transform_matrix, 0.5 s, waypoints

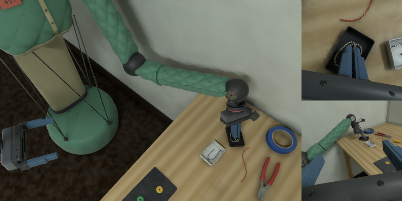R 589 -196 293, 39 92 -9, 92 -38 10, 110. L 924 356 26, 47 -19 -86, -37 -93 0, 3. Camera 972 -150 912, -39 34 -85, 67 74 -1
right matrix: -0.056 0.920 0.388 0.589 0.123 -0.380 0.917 -0.196 0.991 0.099 -0.092 0.293; gripper: 0.110
left matrix: 0.801 -0.375 0.467 0.924 -0.322 -0.927 -0.191 0.356 0.505 0.002 -0.863 0.026; gripper: 0.003

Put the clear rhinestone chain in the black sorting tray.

right matrix: -0.056 0.920 0.388 0.589 0.123 -0.379 0.917 -0.196 0.991 0.100 -0.092 0.293
left matrix: 0.799 -0.382 0.464 0.923 -0.331 -0.924 -0.190 0.360 0.502 -0.002 -0.865 0.021; gripper: 0.014
